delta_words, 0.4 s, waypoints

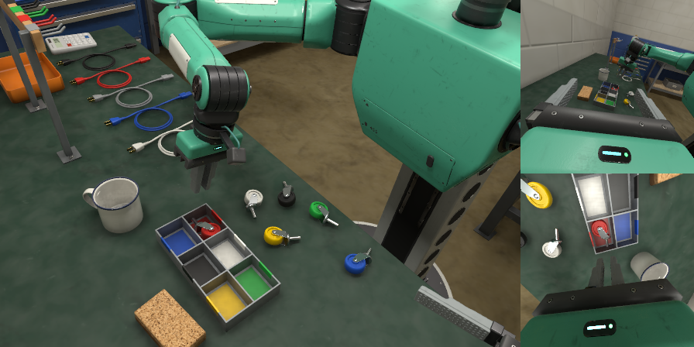R -85 542 532, -20 98 -6, -77 -19 -61, 13. L 167 392 173, -77 7 64, 64 -4 77, 110. Camera 1455, 4 69 72, 100 -5 0

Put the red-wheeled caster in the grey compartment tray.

R right 17 up 40 away 16 tipaway 0 open 43 L right 0 tipaway 0
